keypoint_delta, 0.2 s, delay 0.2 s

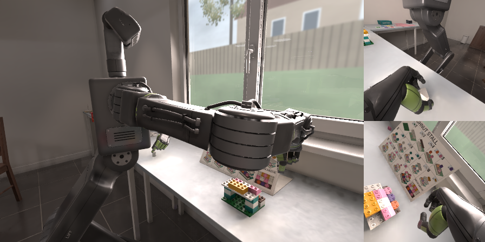R 326 322 589, 0 100 0, 41 0 91, 5, tips 18 32 106, 18 62 108, 6 43 74, -10 40 66, -21 39 60. L -193 427 1104, -64 77 -8, -12 0 99, 30, tips 15 -15 124, 15 -78 125, 6 -43 75, -10 -40 66, -21 -39 59. Base. Camera 1234, -1 22 97, 100 3 0

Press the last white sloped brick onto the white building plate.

R500500500498500497502500505t500500500i500500500m500500500r500500500l500500500 L500525503501500488501500503t500495500i500505500m500500500r500500500l500500500 B500500500
